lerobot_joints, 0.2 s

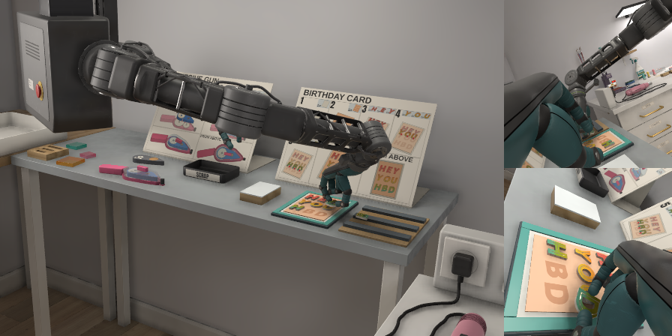R joints 73 63 -87 63 127 -78 -99, 534 -450 891, 1 0 -100, 1 100 0, 12, tips 18 27 107, 18 64 108, 6 45 63, -10 43 56. L joints 81 31 -104 108 18 6 71, 411 -147 1002, -9 -67 -74, -25 73 -64, 12, tips 15 -28 125, 15 -66 126, 6 -44 74, -10 -40 66. Torso joints 355. Base. Camera -424 -1567 1435, 51 81 -30, 85 -53 3
{"right_j1.pos": 72.9, "right_j2.pos": 63.0, "right_j3.pos": -87.5, "right_j4.pos": 62.9, "right_j5.pos": 126.8, "right_j6.pos": -77.7, "right_j7.pos": -99.1, "right_grip.pos": 12, "right_thumb_x.pos": 18.3, "right_thumb_y.pos": 27.4, "right_thumb_z.pos": 107.4, "right_index_x.pos": 17.6, "right_index_y.pos": 63.7, "right_index_z.pos": 108.0, "right_middle_x.pos": 6.3, "right_middle_y.pos": 44.6, "right_middle_z.pos": 63.3, "right_ring_x.pos": -9.9, "right_ring_y.pos": 43.1, "right_ring_z.pos": 56.2, "left_j1.pos": 81.0, "left_j2.pos": 30.9, "left_j3.pos": -104.1, "left_j4.pos": 108.2, "left_j5.pos": 18.2, "left_j6.pos": 6.1, "left_j7.pos": 70.7, "left_grip.pos": 12, "left_thumb_x.pos": 15.1, "left_thumb_y.pos": -27.8, "left_thumb_z.pos": 124.6, "left_index_x.pos": 15.2, "left_index_y.pos": -65.9, "left_index_z.pos": 125.7, "left_middle_x.pos": 6.4, "left_middle_y.pos": -43.6, "left_middle_z.pos": 74.5, "left_ring_x.pos": -10.1, "left_ring_y.pos": -39.9, "left_ring_z.pos": 66.3, "t1.pos": 354.5, "forward.pos": 0.0, "left.pos": 0.0, "turn_left.pos": 0.0}

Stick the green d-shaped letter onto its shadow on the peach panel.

{"right_j1.pos": 72.9, "right_j2.pos": 61.1, "right_j3.pos": -88.3, "right_j4.pos": 62.1, "right_j5.pos": 124.8, "right_j6.pos": -85.8, "right_j7.pos": -110.5, "right_grip.pos": 0, "right_thumb_x.pos": 18.1, "right_thumb_y.pos": 32.8, "right_thumb_z.pos": 104.8, "right_index_x.pos": 18.8, "right_index_y.pos": 56.1, "right_index_z.pos": 104.3, "right_middle_x.pos": 6.3, "right_middle_y.pos": 44.7, "right_middle_z.pos": 63.2, "right_ring_x.pos": -9.9, "right_ring_y.pos": 43.1, "right_ring_z.pos": 56.2, "left_j1.pos": 80.8, "left_j2.pos": 30.9, "left_j3.pos": -104.1, "left_j4.pos": 108.1, "left_j5.pos": 18.2, "left_j6.pos": 6.2, "left_j7.pos": 70.6, "left_grip.pos": 12, "left_thumb_x.pos": 15.2, "left_thumb_y.pos": -27.8, "left_thumb_z.pos": 124.6, "left_index_x.pos": 15.0, "left_index_y.pos": -65.9, "left_index_z.pos": 125.7, "left_middle_x.pos": 6.3, "left_middle_y.pos": -43.6, "left_middle_z.pos": 74.7, "left_ring_x.pos": -10.1, "left_ring_y.pos": -39.9, "left_ring_z.pos": 66.6, "t1.pos": 355.8, "forward.pos": 0.0, "left.pos": 0.0, "turn_left.pos": 0.0}
